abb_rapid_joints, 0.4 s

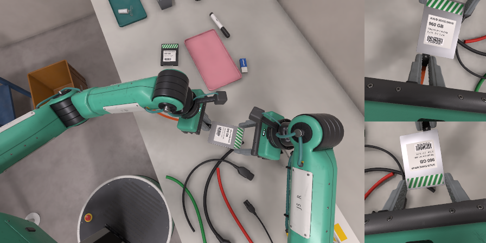R joints 62 43 -47 87 -86 102 -69, 625 -257 108, -14 43 -89, 95 31 0, 69. L joints 61 0 -53 86 -123 93 -4, 607 -147 103, 12 -43 -89, -95 -32 3, 13. Torso joints 598. Camera 454 -187 666, 21 18 -96, 54 -84 -4
T_ROB_R: MoveAbsJ [61.6,43.2,-46.8,86.9,-86.3,101.8,-69.1], vmax, fine, tool0;
T_ROB_R: g_MoveTo 68.9;
T_ROB_L: MoveAbsJ [60.6,0.4,-52.6,85.6,-123.3,92.6,-4.4], vmax, fine, tool0;
T_ROB_L: g_MoveTo 12.7;
Set_torso [597.6];

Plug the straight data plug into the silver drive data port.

T_ROB_R: MoveAbsJ [61.2,42.9,-46.6,87.1,-85.6,101.4,-69.3], vmax, fine, tool0;
T_ROB_R: g_MoveTo 58.9;
T_ROB_L: MoveAbsJ [60.5,-0.2,-52.6,85.0,-123.4,91.4,-4.8], vmax, fine, tool0;
T_ROB_L: g_MoveTo 0.0;
